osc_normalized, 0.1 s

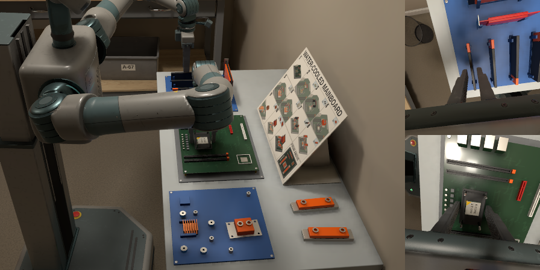R 473 2 888, 1 0 -100, 99 11 1, 64. L 403 425 923, 0 0 -100, 11 -99 0, 23. Base. Camera 444 -1229 1863, 2 79 -61, 100 0 4

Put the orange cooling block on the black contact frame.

[0.003, -0.001, 0.076, 0.000, 0.000, 0.000, 0.00, 0.000, 0.000, 0.000, 0.000, 0.000, 0.000, 0.64, 0.000, 0.000, 0.000]
